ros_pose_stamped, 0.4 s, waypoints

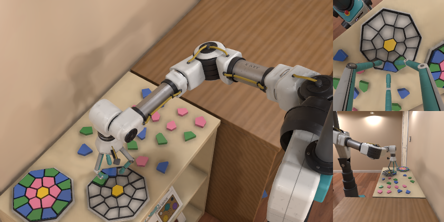R 572 -17 43, 2 0 -100, 96 29 2, 45, tips 0 -29 199, 25 14 199, -25 15 200. Base. Camera 54 676 1418, 26 -57 -78, -90 -43 1
pose: {position: {x: 0.5719, y: -0.0169, z: 0.0428}, orientation: {x: 0.597, y: 0.802, z: 0.005, w: 0.007}}
gripper: {position: 0.0449}
thumb: {thumb_x: 0.0000, thumb_y: -0.0287, thumb_z: 0.1992}
index: {index_x: 0.0250, index_y: 0.0143, index_z: 0.1993}
middle: {middle_x: -0.0251, middle_y: 0.0145, middle_z: 0.1996}
base: {forward: 0.0000, left: 0.0000, turn_left: 0.000}

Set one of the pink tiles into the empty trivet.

pose: {position: {x: 0.5140, y: -0.1036, z: 0.0334}, orientation: {x: 0.752, y: 0.659, z: 0.002, w: 0.001}}
gripper: {position: 0.0448}
thumb: {thumb_x: 0.0000, thumb_y: -0.0279, thumb_z: 0.1991}
index: {index_x: 0.0244, index_y: 0.0142, index_z: 0.1993}
middle: {middle_x: -0.0248, middle_y: 0.0140, middle_z: 0.1995}
base: {forward: 0.0000, left: -0.0001, turn_left: 0.000}
